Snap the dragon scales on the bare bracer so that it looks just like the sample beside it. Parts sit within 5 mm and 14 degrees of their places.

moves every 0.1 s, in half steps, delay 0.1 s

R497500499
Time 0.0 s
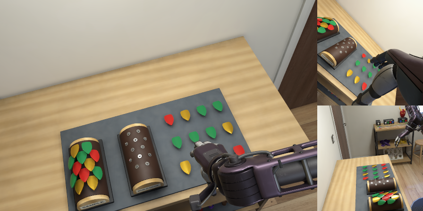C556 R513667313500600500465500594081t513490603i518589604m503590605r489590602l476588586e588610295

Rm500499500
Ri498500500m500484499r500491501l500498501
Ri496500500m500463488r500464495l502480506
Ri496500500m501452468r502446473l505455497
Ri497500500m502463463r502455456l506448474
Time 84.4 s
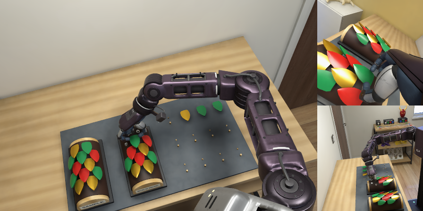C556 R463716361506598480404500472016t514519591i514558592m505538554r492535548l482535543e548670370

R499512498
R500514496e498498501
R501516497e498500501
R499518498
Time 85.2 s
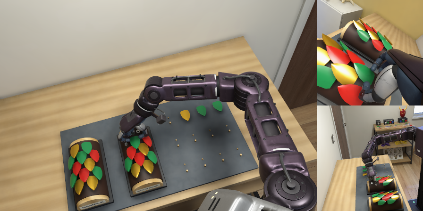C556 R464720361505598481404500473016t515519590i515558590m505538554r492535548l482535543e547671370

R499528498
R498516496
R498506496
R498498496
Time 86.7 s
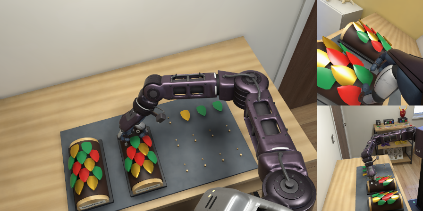C556 R464716361506598480404501472024t514513591i514563592m505537555r492535549l482535544e549669370

R570474539m500499506l501498503
R591486551501500502500r500500503l501499503
R598496557e582492492
R601506558501500502500r500500502e580490488
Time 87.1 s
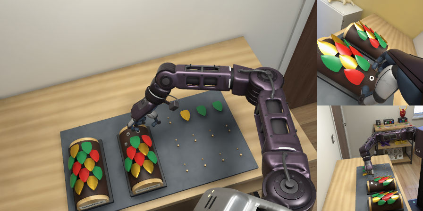C556 R478712370505598481404500473026t513513590i513566591m505536561r492534554l482533548e563667370

R596510558503500503500l500500501
R599516559m500500501l500500501
R599520559503498501500l500500501
R598524557501498502500
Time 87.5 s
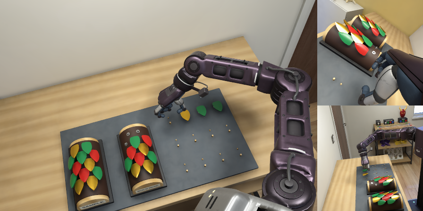C556 R499714383503598482404498473026t513513590i513566591m505536562r492534555l482533549e577667366

R597526555503500503500
R597530555
R594534554503500501500
R590540554e506508495
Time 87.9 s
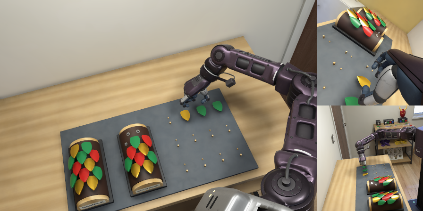C556 R519720395501599484404497472026t513513590i513566591m505536563r492534555l482533550e584668363

R581546549e494512501
R559550535e486512504
R535546519e483518506
R515526509
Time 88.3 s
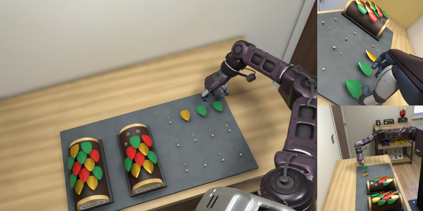C556 R534730404501599484404496472026t513513590i513566591m505536563r492534555l482533550e582671363

hold
hold
hold
R499512498
